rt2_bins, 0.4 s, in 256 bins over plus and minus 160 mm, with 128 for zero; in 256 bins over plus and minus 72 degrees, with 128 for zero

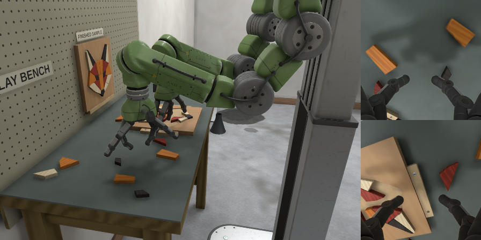R 382 31 57, 0 -1 -100, 26 97 -1, 126, tips 18 -98 131, 18 104 128, -18 38 147, -18 -38 146. L 406 231 63, 0 -1 -100, 76 65 -1, 126, tips 18 102 130, 18 -104 128, -18 -26 147, -18 26 146. Base. Camera 142 895 449, 20 -90 -39, -98 -22 0

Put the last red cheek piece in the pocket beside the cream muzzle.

0 118 167 127 128 128 128 0 128 128 128 128 128 128 128 128 128 128 128 128 136 195 124 128 128 90 0 128 128 128 128 128 128 128 128 128 128 128 128 128 128 128
